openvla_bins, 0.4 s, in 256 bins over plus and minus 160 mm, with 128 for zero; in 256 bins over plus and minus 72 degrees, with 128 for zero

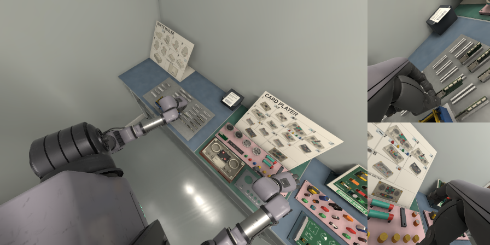R 488 284 674, 39 37 84, 89 -40 -24, 96, tips 15 -12 123, 26 105 124, 5 106 125, -16 106 122, -40 102 103. L -16 -89 902, -8 33 94, -72 63 -29, 0, tips 23 -37 125, 21 -52 124, 5 -36 73, -11 -33 67, -26 -32 63. Base. Camera 869, 0 -43 -90

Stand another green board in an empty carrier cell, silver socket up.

128 128 128 128 128 128 255 128 128 128 128 128 128 128 128 128 128 128 128 128 128 128 106 101 96 170 94 147 0 128 128 128 128 128 128 128 128 128 128 128 128 128 128 128 128 128 128
